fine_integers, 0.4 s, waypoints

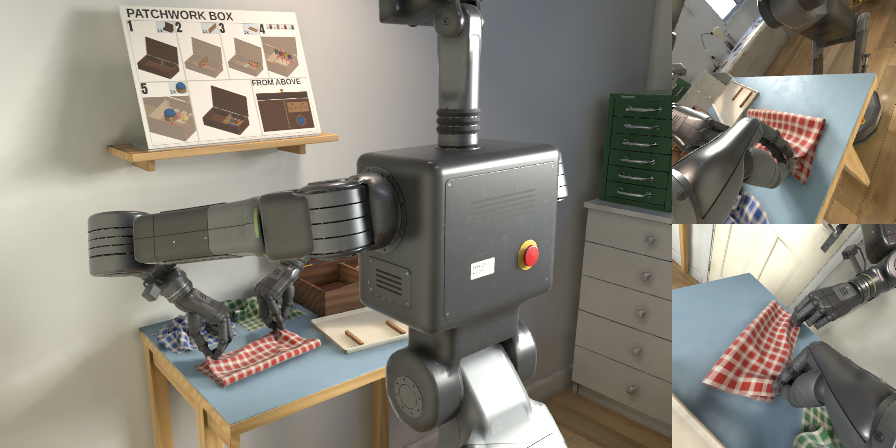R 467 64 34, 0 0 -100, -11 99 0, 0, tips 13 43 124, 23 43 123, 4 50 126, -10 43 56, -22 42 51. L 437 242 33, 0 0 -100, 54 84 0, 0, tips 16 -43 122, 23 -56 125, 6 -52 123, -10 -43 56, -22 -42 51. Base. Camera -632 683 604, 79 -56 -26, -58 -81 -2
46677,6409,3426,1752,-31321,10,0,1321,4273,12427,2339,4320,12316,386,5005,12626,-995,4298,5589,-2185,4183,5080,43712,24248,3256,-8914,-30122,-24,0,1619,-4290,12214,2270,-5647,12457,602,-5208,12303,-1011,-4279,5572,-2190,-4194,5091,0,0,0

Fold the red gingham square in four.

46391,6353,2559,1752,-31329,14,0,1693,6126,11673,2115,3896,12094,485,4006,12098,-1006,4323,5576,-2149,4184,5076,43390,24263,2469,-8919,-30125,-35,0,1723,-5278,11813,2183,-5111,12228,575,-4962,12174,-1062,-4217,5618,-2122,-4110,5168,12,-20,0
